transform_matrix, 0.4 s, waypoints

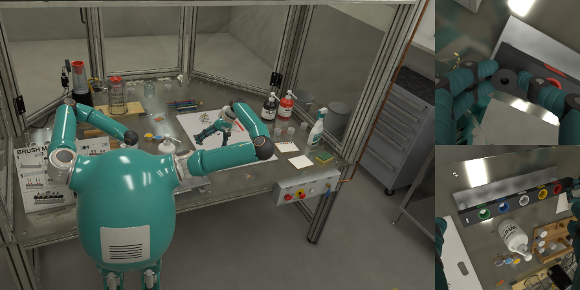R 244 -380 343, 4 41 -91, -20 90 39, 126, tips 0 -75 146, 12 74 147, -12 74 147. L 263 -10 124, -1 0 -100, 66 -75 0, 18, tips 0 17 143, 12 -17 144, -12 -19 145. Base. Camera -1117 -80 1334, 79 -19 -58, -16 -98 11
right matrix: -0.979 -0.200 0.043 0.244 -0.165 0.898 0.408 -0.380 -0.120 0.392 -0.912 0.343; gripper: 0.126; thumb: 0.000 -0.075 0.146; index: 0.012 0.074 0.147; middle: -0.012 0.074 0.147
left matrix: 0.753 0.659 -0.006 0.263 0.659 -0.753 -0.002 -0.010 -0.006 -0.002 -1.000 0.124; gripper: 0.018; thumb: 0.000 0.017 0.143; index: 0.012 -0.017 0.144; middle: -0.012 -0.019 0.145
base: 0.000 0.000 0.000

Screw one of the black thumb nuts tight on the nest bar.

left matrix: 0.038 0.999 -0.002 0.263 0.999 -0.038 -0.004 -0.008 -0.004 -0.001 -1.000 0.125; gripper: 0.035; thumb: 0.000 0.026 0.146; index: 0.012 -0.024 0.147; middle: -0.012 -0.025 0.147
